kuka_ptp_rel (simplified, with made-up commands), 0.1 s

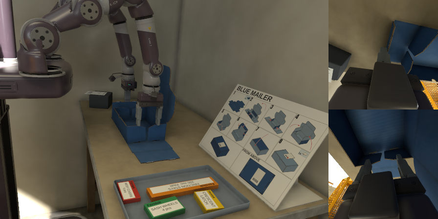R joints -8 57 -7 115 1 17 -83, 434 -135 889, -3 0 -100, 100 0 -3, 73. L joints 4 38 31 94 -1 16 -2, 430 215 874, 0 0 -100, 2 -100 0, 0. Torso joints 776. Base. Camera 119 -1038 1235, 37 88 -29, 93 -37 8

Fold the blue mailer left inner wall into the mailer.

R: GRIP(74.1)
L: PTP_REL {A1 -1.22, A2 -1.38, A3 -0.20, A4 0.90, A5 -0.05, A6 0.68, A7 1.27}
